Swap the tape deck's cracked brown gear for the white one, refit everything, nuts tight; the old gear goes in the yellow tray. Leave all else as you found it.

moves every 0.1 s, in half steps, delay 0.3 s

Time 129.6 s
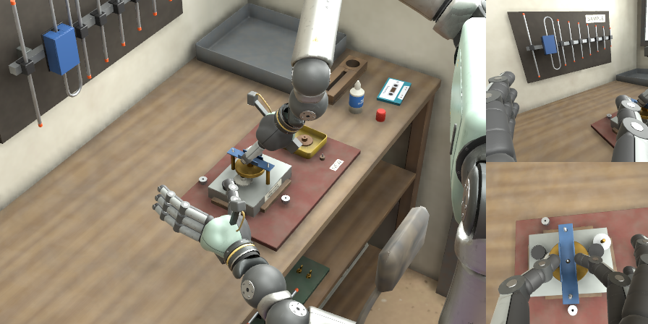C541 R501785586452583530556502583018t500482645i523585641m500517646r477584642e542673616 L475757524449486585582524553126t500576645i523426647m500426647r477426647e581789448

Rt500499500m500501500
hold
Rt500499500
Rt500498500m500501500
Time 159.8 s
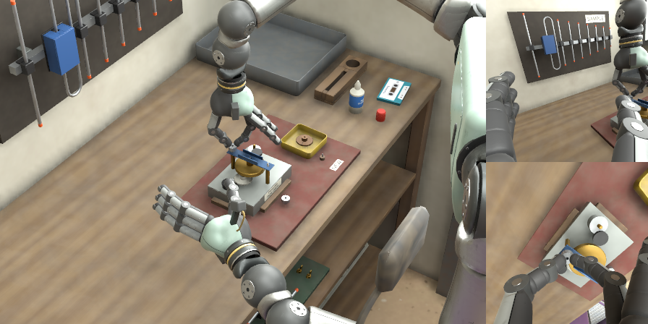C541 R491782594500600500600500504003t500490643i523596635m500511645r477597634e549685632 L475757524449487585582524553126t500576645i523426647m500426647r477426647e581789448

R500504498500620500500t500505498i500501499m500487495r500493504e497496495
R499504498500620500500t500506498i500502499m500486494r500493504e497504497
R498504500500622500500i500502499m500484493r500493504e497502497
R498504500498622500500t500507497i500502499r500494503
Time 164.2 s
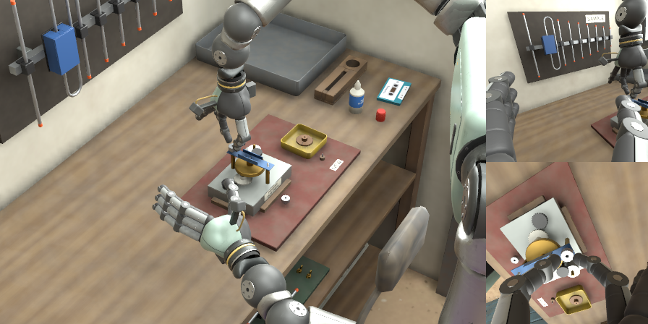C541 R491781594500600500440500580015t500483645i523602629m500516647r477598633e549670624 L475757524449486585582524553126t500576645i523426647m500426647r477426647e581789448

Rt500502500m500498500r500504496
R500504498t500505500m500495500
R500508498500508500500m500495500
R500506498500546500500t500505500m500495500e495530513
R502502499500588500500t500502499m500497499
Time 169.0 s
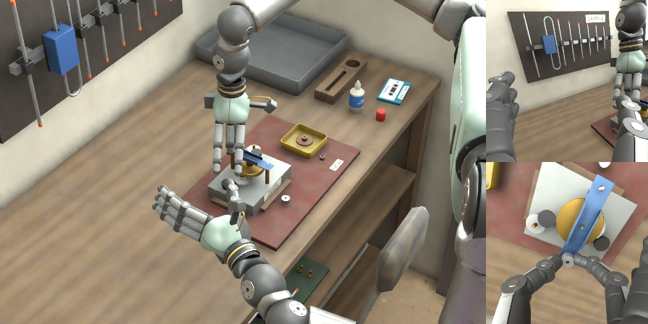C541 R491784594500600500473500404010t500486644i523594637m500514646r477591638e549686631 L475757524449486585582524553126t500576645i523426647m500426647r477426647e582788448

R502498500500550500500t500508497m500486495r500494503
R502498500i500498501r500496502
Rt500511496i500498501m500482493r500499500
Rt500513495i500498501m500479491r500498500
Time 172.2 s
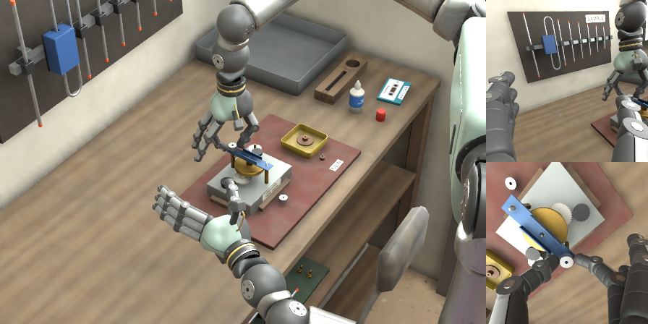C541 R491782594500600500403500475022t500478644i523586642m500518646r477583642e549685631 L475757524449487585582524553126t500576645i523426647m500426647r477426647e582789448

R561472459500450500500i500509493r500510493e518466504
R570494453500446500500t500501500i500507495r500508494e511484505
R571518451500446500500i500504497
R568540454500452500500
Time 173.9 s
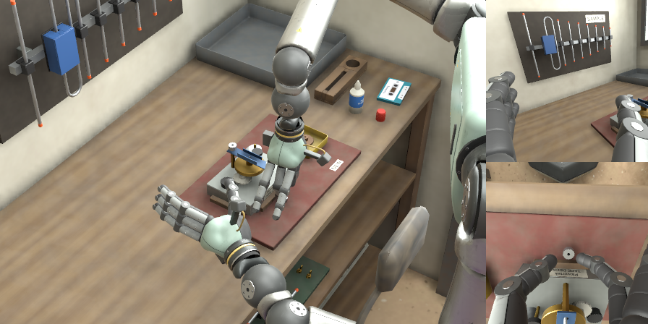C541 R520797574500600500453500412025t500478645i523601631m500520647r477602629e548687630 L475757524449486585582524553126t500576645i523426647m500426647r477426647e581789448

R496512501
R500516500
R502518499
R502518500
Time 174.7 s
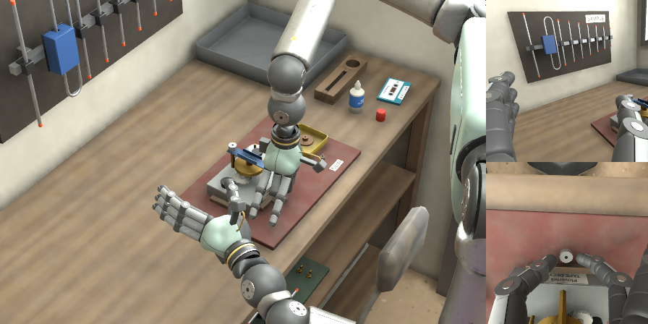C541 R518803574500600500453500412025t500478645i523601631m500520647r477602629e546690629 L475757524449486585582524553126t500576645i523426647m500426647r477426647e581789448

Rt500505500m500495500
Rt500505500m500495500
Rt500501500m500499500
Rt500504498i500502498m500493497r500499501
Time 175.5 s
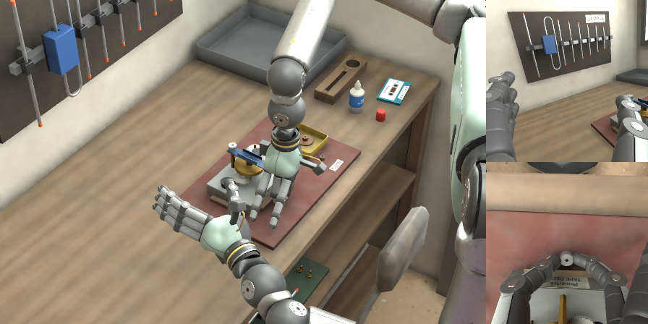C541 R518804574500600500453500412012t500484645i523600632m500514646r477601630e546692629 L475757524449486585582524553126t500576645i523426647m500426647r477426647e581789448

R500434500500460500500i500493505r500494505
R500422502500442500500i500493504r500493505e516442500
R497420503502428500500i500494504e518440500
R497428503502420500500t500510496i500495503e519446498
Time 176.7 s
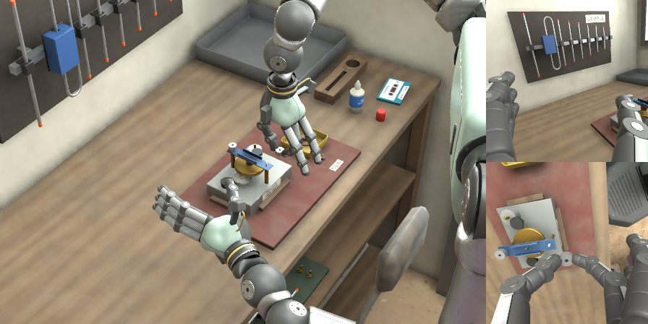C541 R516771576500600500581500441011t500484644i523581644m500513646r477584643e555667630 L475757524449486585582524553126t500576645i523426647m500426647r477426647e581789448

R492492506500392500500i500499500r500499500e503480486
R492496506500392500500e500496498
R492500506502394500500r500498501e495508503
R492506508502396500500e494508501
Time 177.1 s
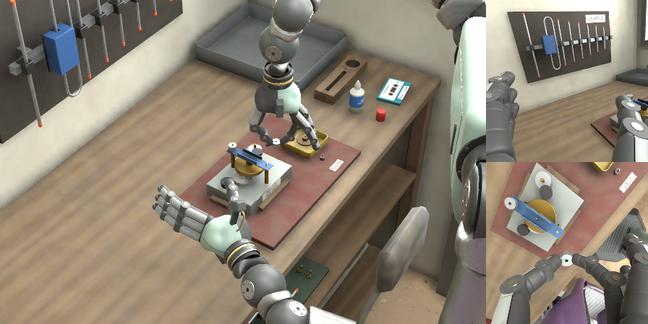C541 R513767578500600500597500526011t500484644i523577645m500513646r477580644e558661628 L475757524449486585582524553126t500576645i523426647m500426647r477426647e581788448

R490512508500394500500e491516502
R492520506500394500500e491518504
R492528506500400502500e488526506
R495532505500408502500e485528503
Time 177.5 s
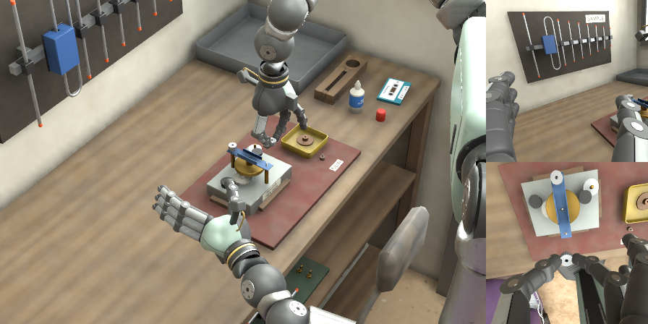C541 R511768579500600500558500582011t500484644i523577645m500513646r477579645e557662628 L475757524449487585582524553126t500576645i523426647m500426647r477426647e581788448

R497532503502426500500e486522499
R498528501502450500500e486520497
R500518502500472500500e491520502
hold
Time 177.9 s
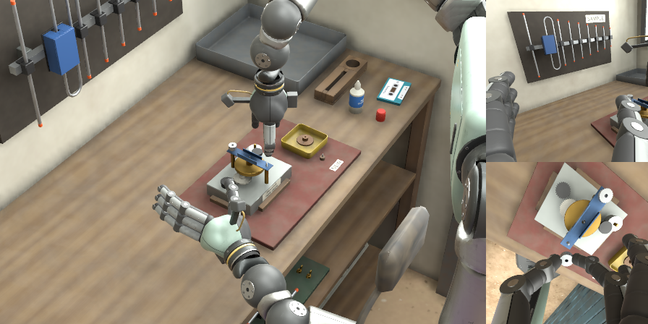C541 R509774581500600500490500599011t500484644i523577645m500513646r477578645e555667629 L475757524449487585582524553126t500576645i523426647m500426647r477426647e581788448

R502500500500498500500
R502498499
hold
R502500499501500502500
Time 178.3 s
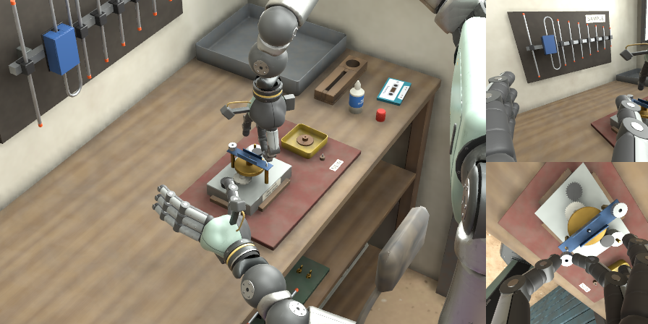C541 R509778581500600500472500596011t500484644i523577645m500513646r477578645e553670629 L475757524449486585582524553126t500576645i523426647m500426647r477426647e581789448

R502506500503500503500
R502510500504500501500
R502512500
R502512500
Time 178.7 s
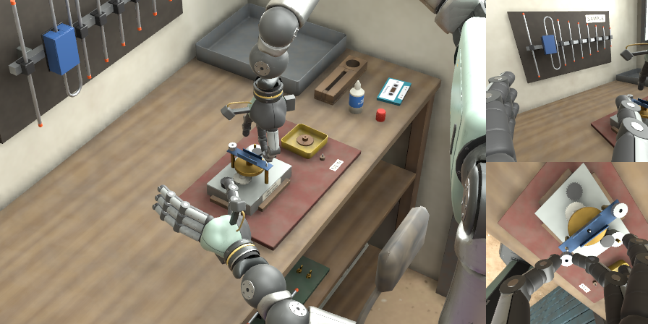C541 R509778581499600501472498596011t500484644i523577645m500513646r477578645e553670629 L475757524449486585582524553126t500576645i523426647m500426647r477426647e581789448

R502512500
R502510500
R502510499
R502506499500522500500
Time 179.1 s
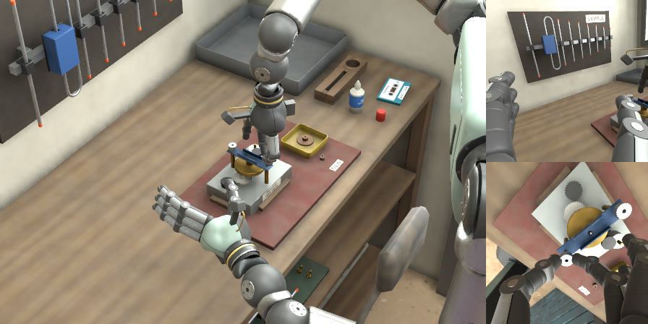C541 R509781581499600502472498596011t500484644i523577645m500513646r477578645e552672628 L475757524449487585582524553126t500576645i523426647m500426647r477426647e581789448

R502502499500558500500
R502498499500586500500
R502498499500602500500
R502498499500612502500e498518508
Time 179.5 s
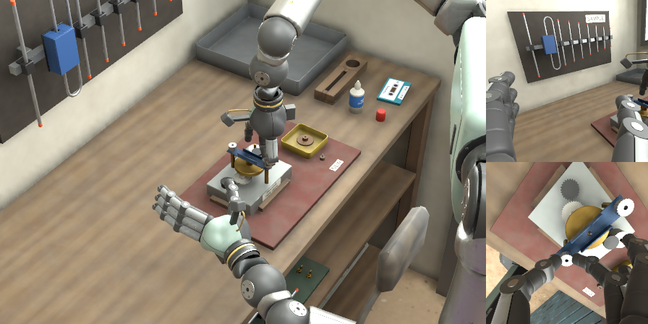C541 R509783581500600503492497600011t500484644i523577645m500513646r477578645e551674629 L475757524449487585582524553126t500576645i523426647m500426647r477426647e581789448

R502498499500616502500
R502498499498618500500
R502498499498616500500e500520508
R502498499500584500500
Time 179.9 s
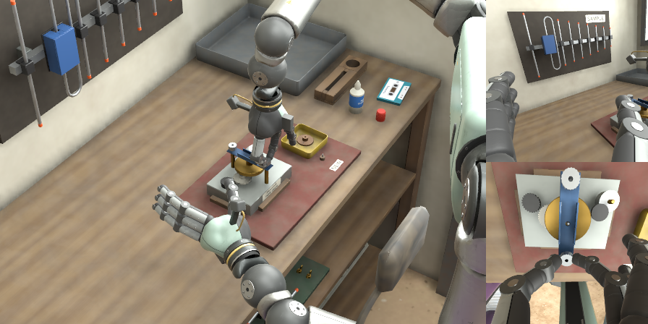C541 R509783581501600502567498574011t500484644i523577645m500513646r477578645e551678630 L475757524449487585582524553126t500576645i523426647m500426647r477426647e581788448

R502498499500540500500
hold
hold
Rt500507498m500489496
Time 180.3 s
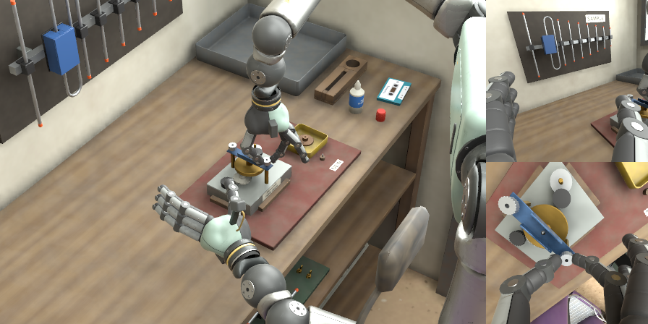C541 R509783581502600501597498523011t500484644i523577645m500513646r477578645e551681632 L475757524449487585582524553126t500576645i523426647m500426647r477426647e582788448

Rt500502499m500497499
Rt500499500m500501500
hold
Rt500499500m500501500
Rm500501500
Rt500497500m500503500
Rt500496500
Rt500497500
Rt500499500i500512494m500502500r500512493
Rt500502500i500525484m500499500r500524484
R500492500500500502500t500503499i500523486m500495498r500522485
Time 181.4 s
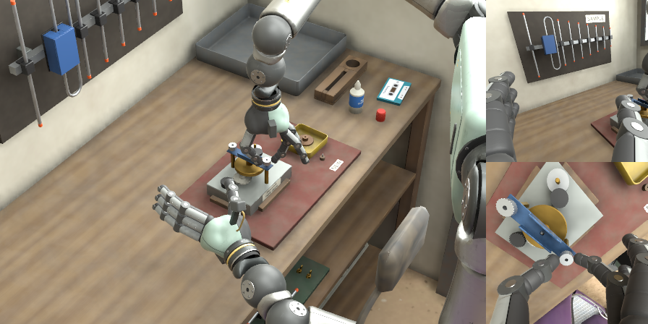C541 R509783581502600501598498522020t500480645i523577645m500517647r477578645e551681632 L475757524449486585582524553126t500576645i523426647m500426647r477426647e581788448

R502486500499490506500t500506498i500510493m500489496r500509494
R502488500499456504500t500502500i500506495m500499500r500506495
R502494500500420502500t500502500i500502498m500497500r500502498
R500498498500404500500t500504499i500499501m500496499r500499501e498484491
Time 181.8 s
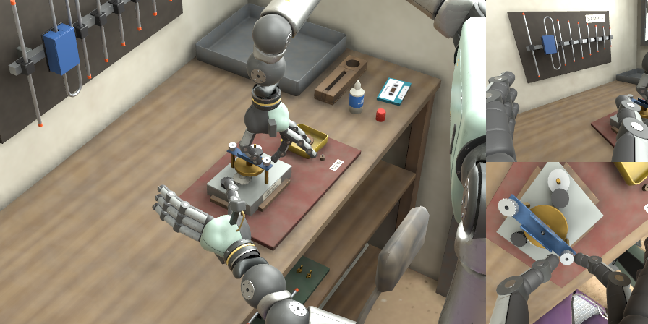C541 R509782581500600500597500525015t500481644i523599632m500514645r477599632e552680633 L475757524449486585582524553126t500576645i523426647m500426647r477426647e581788448

R502498499500402500500t500505499i500495504m500493498r500494505
R502498499502402500500t500499501i500502499m500504502r500502499
R502498499502402500500e498482489
R500498498500404500500m500507502
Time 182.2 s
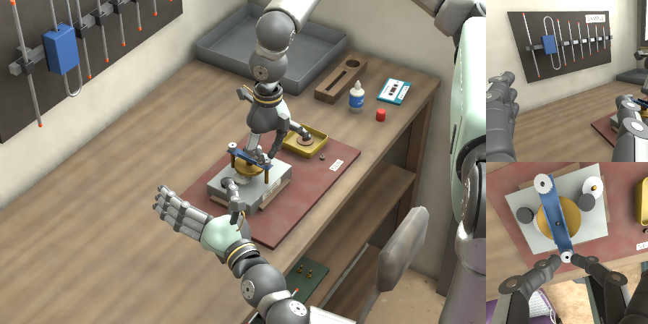C541 R509781581500600500568500573010t500484644i523600631m500512645r477600631e552678632 L475757524449487585582524553126t500576645i523426647m500426647r477426647e581788448

R502498500500402500500m500505501
R502496500500402500500m500501500e500480490
R504498501500410500500t500502500m500497500
R502504499500446500500t500505500m500494500
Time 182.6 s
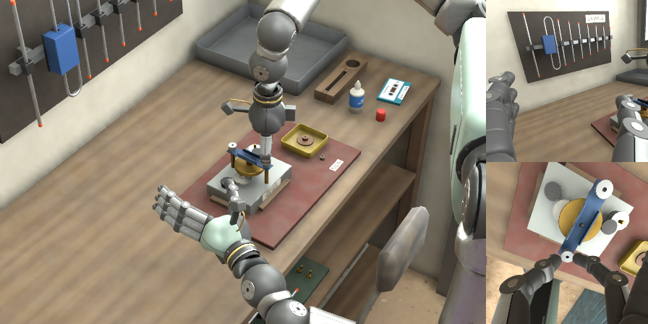C541 R509781581500600500502500600015t500483645i523602630m500516647r477602630e552674630 L475757524449486585582524553126t500576645i523426647m500426647r477426647e581789448

R502510499500492500500m500494500
R500506498500550502500t500505500m500499500
R502504499500592500500t500503498m500493497
R502504500498610500500t500505498i500499501m500489496r500497502e496520507
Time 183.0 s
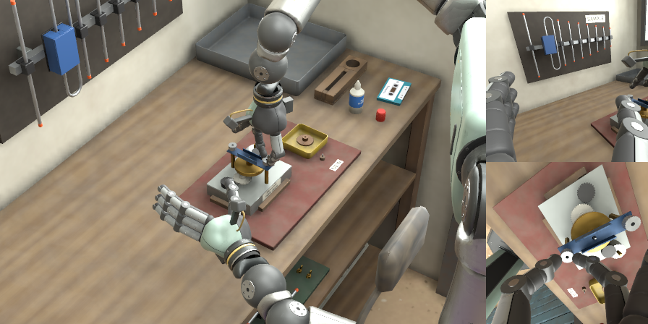C541 R509782581500600500453500588012t500485645i523602630m500514647r477602630e552671629 L475757524449486585582524553126t500576645i523426647m500426647r477426647e581789448

R502502500500614500500t500504498i500497502r500496503
R502502500500616500500i500497503r500495504
R502502500500614500500i500497502m500490496r500495504
R502502500500614500500i500495503r500495504
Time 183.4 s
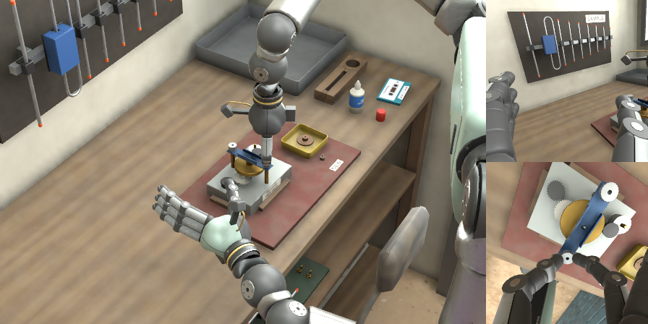C541 R509782581500600500516500599010t500486645i523601631m500514647r477601631e552675630 L475757524449487585582524553126t500576645i523426647m500426647r477426647e581788448

R502502500500614500500e499518506
R502502500498614500500i500496503r500497502
R502502499498614500500
R502502500500614500500e497516503
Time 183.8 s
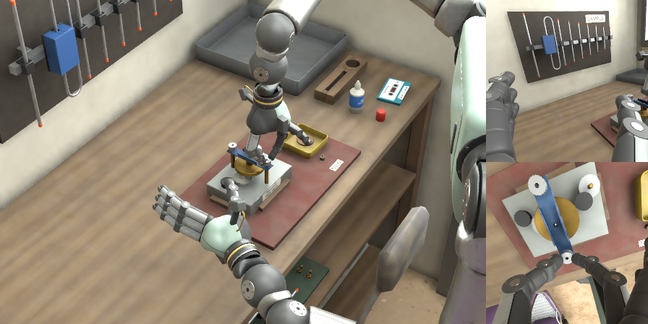C541 R509782581500600500590500544010t500486645i523594635m500513647r477595635e552680633 L475757524449486585582524553126t500576645i523426647m500426647r477426647e581788448

R502502500500614500500e497504497
R502502499500614500500e497494495
R502500500500616500500
R502500500498614500500e498514501
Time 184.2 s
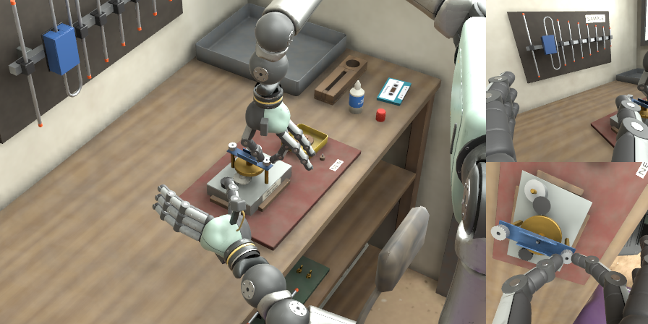C541 R509782581500600500596500473010t500486645i523593637m500513647r477593637e552682634 L475757524449486585582524553126t500576645i523426647m500426647r477426647e581788448

R502502500498614500500t500505498m500492497e497498495
R502502500498614500500
R502502500500614498500e498508501
R502502500499614498500e497506497
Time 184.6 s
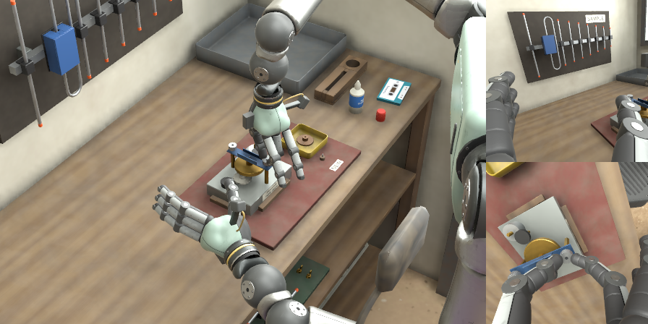C541 R509782581500600500544500410009t500485645i523593637m500513646r477593637e552683634 L475757524449486585582524553126t500576645i523426647m500426647r477426647e581788448

R502502500500614500500e497496495
R502502500500614500500e499498498
R502502499500614500500
R502502499498614500500e500498500
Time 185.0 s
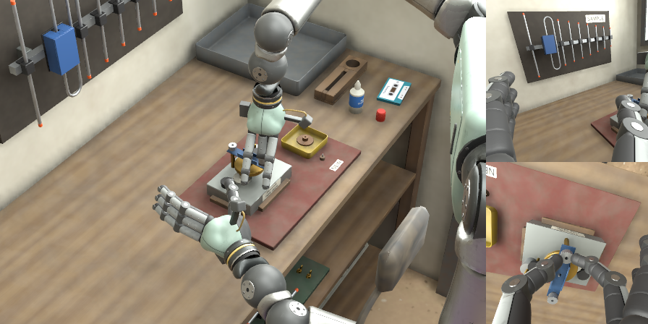C541 R509782581500600500462500407009t500485645i523593637m500513646r477593637e552683634 L475757524449486585582524553126t500576645i523426647m500426647r477426647e581788448

R502502500498614500500
R504500499500612500500e498510501
R502500499500604500500t500504499m500495499
R502496499500562500500t500501500m500498500
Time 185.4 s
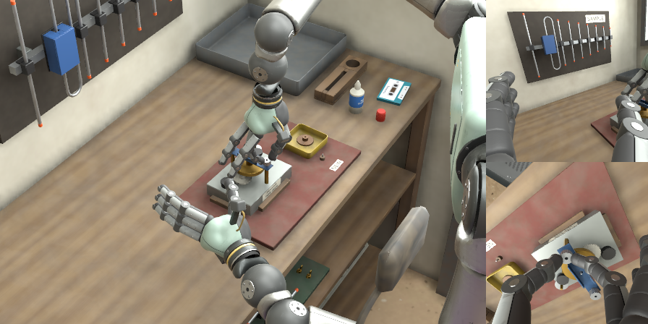C541 R509782581500600500406500467009t500485645i523593637m500512646r477593637e552682634 L475757524449486585582524553126t500576645i523426647m500426647r477426647e581789448

R502492500500512500500t500499500m500501500e500494498
R502492500500450500500t500498500e501486496
R502494499500404500500m500502500e499484494
R502498499500386500500t500498500i500504497r500504497
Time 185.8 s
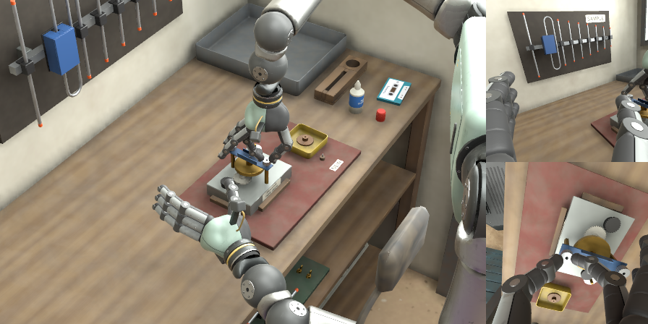C541 R509781581500600500403500523009t500486645i523593637m500513647r477593637e552684634 L475757524449487585582524553126t500576645i523426647m500426647r477426647e581788448

R502498500502382500500t500498500i500507495m500502500r500507495e498482491
R502500500502378500500i500508494r500508494
R502498499500380500500i500506495r500506495e500482492
R502498499500380500500r500504497
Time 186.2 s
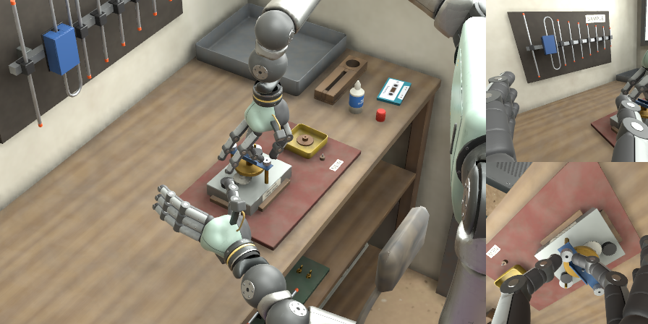C541 R509781581500600500411500455012t500484645i523594636m500514646r477594636e552681633 L475757524449486585582524553126t500576645i523426647m500426647r477426647e582788448

R502498500500382500500e498480489
R502500500500382500500i500503497
R502498499500382502500
R502498499500382500500e499480487
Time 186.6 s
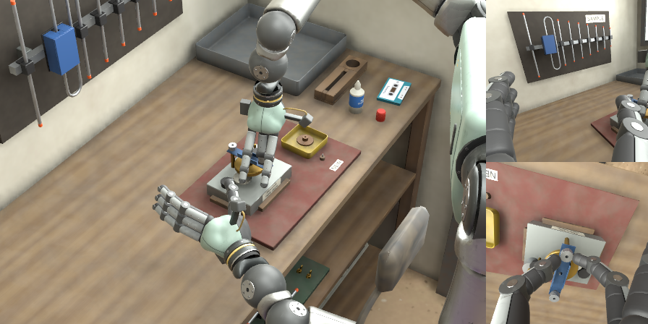C541 R509781581500600500481500402014t500483645i523600632m500515646r477602630e552677632 L475757524449486585582524553126t500576645i523426647m500426647r477426647e581789448

R502498500502382500500e498490491
R500498500501380502500
R502500499500382500500
R502498499500380500500e498502500
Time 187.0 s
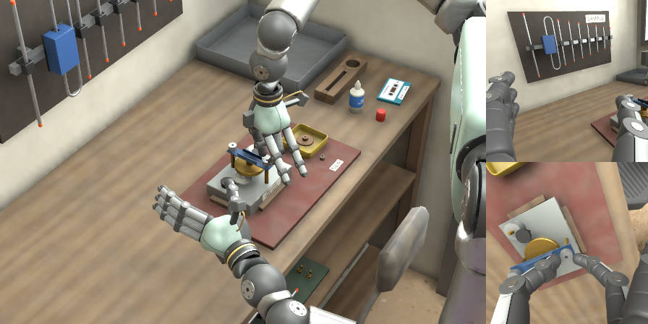C541 R509781581500600500564500423014t500483645i523600632m500515646r477602629e552672630 L475757524449487585582524553126t500576645i523426647m500426647r477426647e582788448

R502498499500392500500
R502500500502436500500
hold
hold
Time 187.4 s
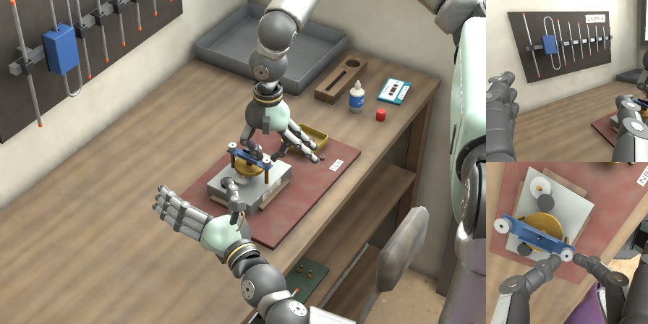C541 R509781581500600500600500502014t500483645i523600632m500515646r477602629e552672629 L475757524449486585582524553126t500576645i523426647m500426647r477426647e581789448

hold
R502498499500450500500
R502498499500400500500e499512506
R502498500500384500500
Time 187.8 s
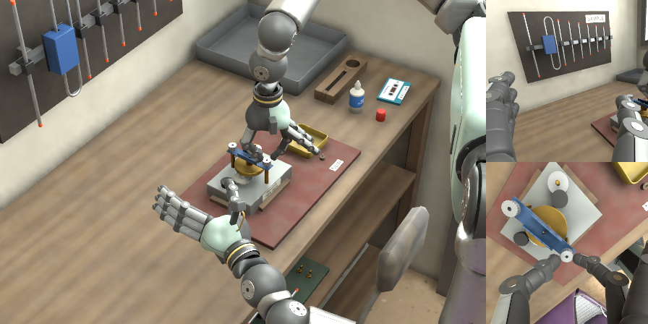C541 R509781581500600501598500520014t500483645i523600632m500515646r477602629e552671629 L475757524449486585582524553126t500576645i523426647m500426647r477426647e581789448

R502500500500382500500
R500498500500382500500e500502502
R502498499500380500500
R502498499500382500500e500500500
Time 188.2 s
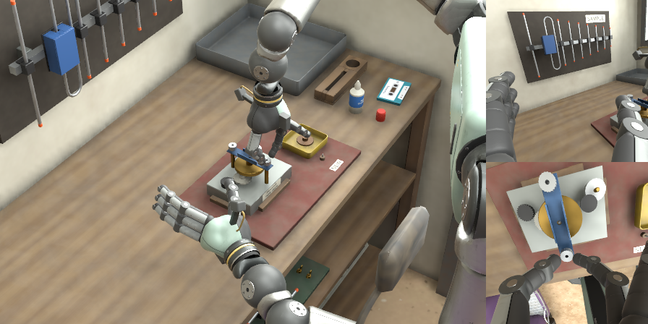C541 R509781581500600500553500585014t500483645i523600632m500515646r477602629e552671629 L475757524449487585582524553126t500576645i523426647m500426647r477426647e581788448

R502498499500382502500e498506500
R502498500500380502500
R502500500502390500500
R502498499502430500500
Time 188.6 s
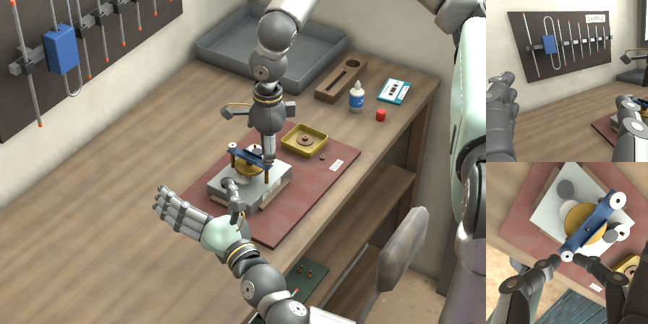C541 R509781581500600500467500594014t500483645i523600632m500515646r477602629e552672629 L475757524449486585582524553126t500576645i523426647m500426647r477426647e581789448

R502498499500476500500
R502498500
hold
Rt500501500i500503497m500499500
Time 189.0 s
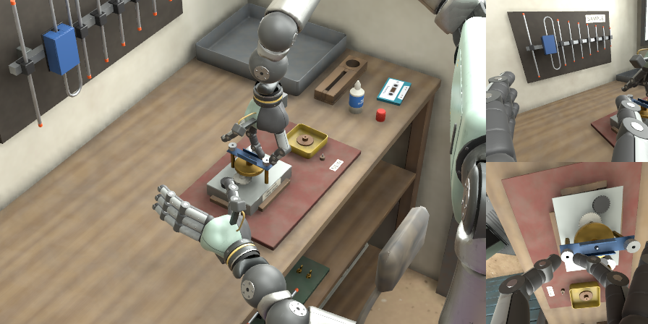C541 R509781581500600500423500564014t500483645i523600632m500515646r477602629e552670628 L475757524449486585582524553126t500576645i523426647m500426647r477426647e581788448

R502504500t500504500m500496500
R502510500500508500500
R502508500500550500500t500504500m500496500
R502502500500594500500t500501499m500497499
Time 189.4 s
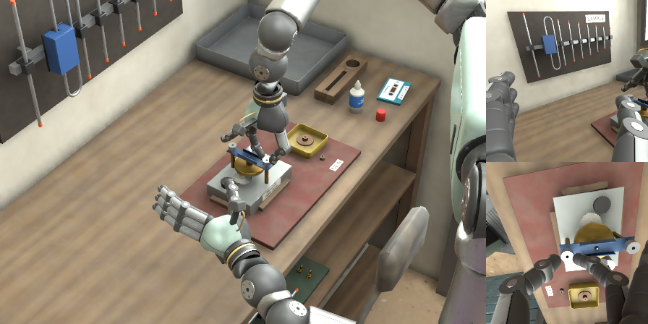C541 R509781581500600500423500564014t500483645i523600632m500515646r477602629e552670628 L475757524449486585582524553126t500576645i523426647m500426647r477426647e581788448

R502502500500614500500t500504498i500502498m500492497r500498501e496522507
R502502500500620500500i500500499r500497503
R502502499498620500500t500505498i500499501m500492497r500496504
R502502499498620500500r500494505e498520508
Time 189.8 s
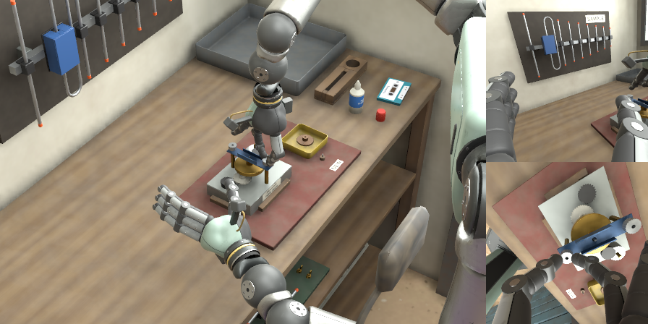C541 R509782581500600500460500592010t500485645i523599632m500513647r477602629e552673630 L475757524449486585582524553126t500576645i523426647m500426647r477426647e581788448

R502502499500620500500i500501499r500497503
R500502498500618500500
R500502498500620500500
R500502500500620500500t500504499i500498501e499516506
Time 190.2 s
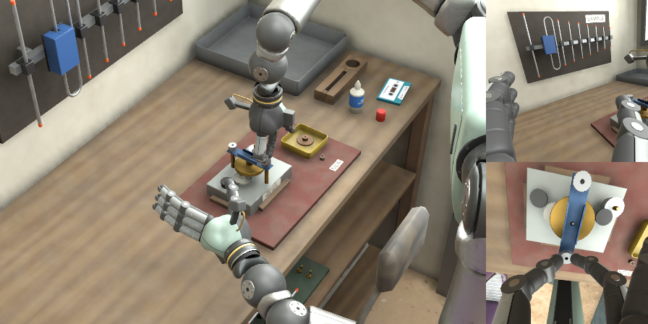C541 R509782581500600500556500583008t500486644i523597634m500512646r477595636e552678632 L475757524449486585582524553126t500576645i523426647m500426647r477426647e581788448

R500502500498618500500i500497502
R500502498498618500500i500496503
R500502500500622500500e497498495
R500502500500622500500
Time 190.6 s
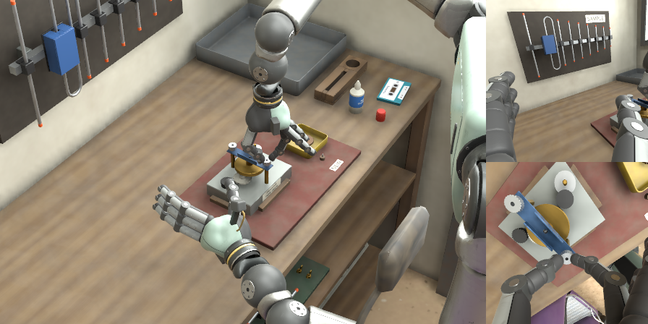C541 R509782581500600500600500509007t500487644i523595635m500512646r477595635e552682634 L475757524449486585582524553126t500576645i523426647m500426647r477426647e581788448

R500502498500620500500e498508501
R500502500500618500500i500499501e497494495
R500502500500618500500e497494495
R500502500500620500500
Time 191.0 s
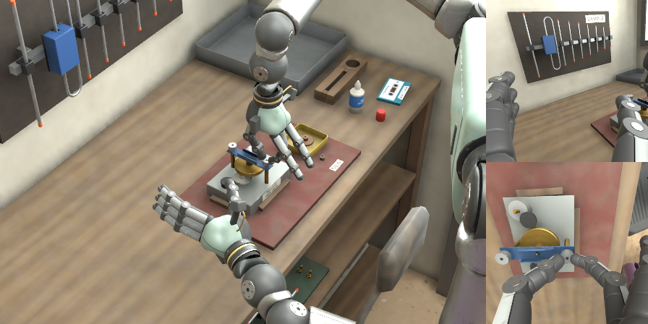C541 R509782581500600500576500435007t500488644i523593637m500512646r477595635e552682634 L475757524449486585582524553126t500576645i523426647m500426647r477426647e581789448

R500502500498618500500i500501499e498506500
R501504502498618500500t500503499m500493498r500501499e499494496
R501504502500620500500t500504498i500500499m500492497r500500499
R502504500500620500500t500505498i500497502m500491497r500499500e498512501
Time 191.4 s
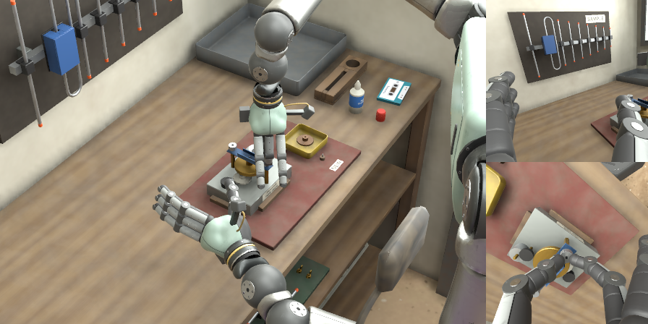C541 R509782581500600500488500401004t500488644i523593637m500510645r477595635e552682634 L475757524449486585582524553126t500576645i523426647m500426647r477426647e581789448

R504504501500620500500t500505498i500495503m500490496e497496495
R504504501500618500500t500506498i500494504m500489495r500501499
R504504501498618500500i500494504m500488495r500502499e498512501
R504502501498612500500t500505498i500495503r500504497
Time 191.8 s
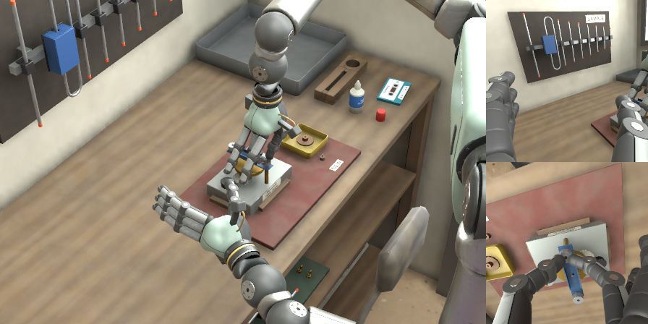C541 R509782581500600500421500439002t500489643i523592638m500509645r477591638e552683634 L475757524449486585582524553126t500576645i523426647m500426647r477426647e581789448

R504498501500570500500t500502500i500501499m500492497
R504492499500518500500t500497501i500511493m500500499r500508493
R504492499500456500500t500493502i500515490m500506501r500508494
R504494499500406500500i500513491m500507501r500509493e500480492
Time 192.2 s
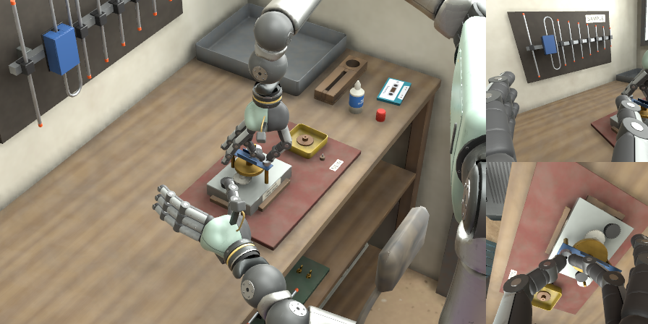C541 R509782581500600500401500515001t500490642i523585642m500509645r477592638e552683634 L475757524449487585582524553126t500576645i523426647m500426647r477426647e581788448

R502498500502384500500t500494502i500507494
R500498498502382500500i500504496m500503501
R500498498500382500500i500504497e498484491
R500498498500382500500
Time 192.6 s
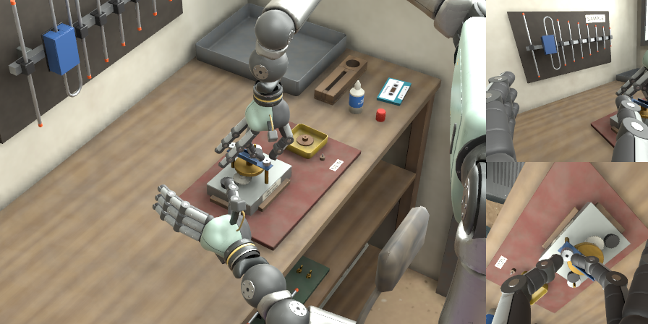C541 R509781581500600500404500472011t500485644i523599632m500514646r477601630e553682634 L475757524449486585582524553126t500576645i523426647m500426647r477426647e582788448

R502498500502382500500
R504500501500380500500i500501499e498482489
R502498500500382500500
R502498499500380500500
